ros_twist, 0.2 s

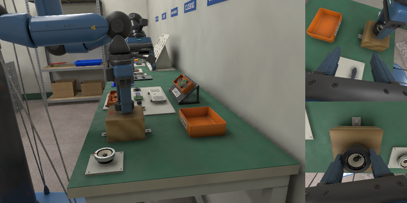R 490 141 94, 0 0 -100, 78 -62 0, 56. L 441 311 178, 52 -49 -70, -69 -72 0, 67. Camera 916 -328 305, -54 78 -31, 83 56 -4

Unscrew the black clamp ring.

right_twist: {linear: {x: -0.001, y: -0.001, z: -0.002}, angular: {x: 0.00, y: 0.00, z: 0.35}}
right_gripper: {position: 0.042}
left_twist: {linear: {x: 0.000, y: 0.000, z: 0.000}, angular: {x: 0.00, y: 0.00, z: 0.00}}
left_gripper: {position: 0.067}
